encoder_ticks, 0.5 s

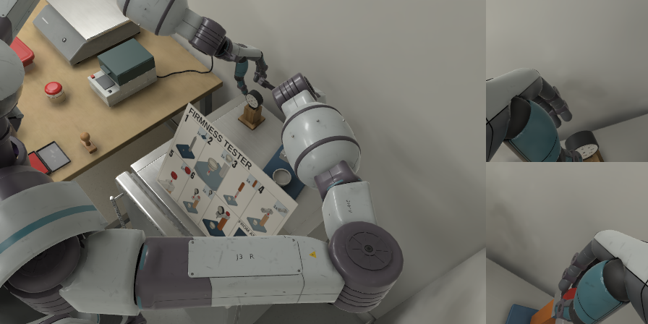R joints 101 44 -99 105 52 -64 70, 745 -127 213, 1 1 -100, 100 4 1, 20, tips 23 41 154, 31 76 155, 7 87 155. L joints 110 42 -118 103 50 -43 95, 761 104 172, 3 -28 -96, -100 -9 -1, 48, tips 21 -24 153, 30 -93 155, 6 -92 155. Torso joints 549. Base. Camera 67 -531 1150, 40 37 -84, 74 -67 7
3200,2553,917,3247,2643,1324,2848,20,23,41,154,31,76,155,7,87,155,3297,2521,704,3216,2621,1557,3127,48,21,-24,153,30,-93,155,6,-92,155,549,0,0,2048

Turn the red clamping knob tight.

3196,2534,923,3245,2618,1234,2964,6,26,76,139,29,56,147,6,73,150,3298,2520,705,3216,2621,1555,3128,49,21,-23,153,30,-93,155,6,-93,155,549,0,0,2048
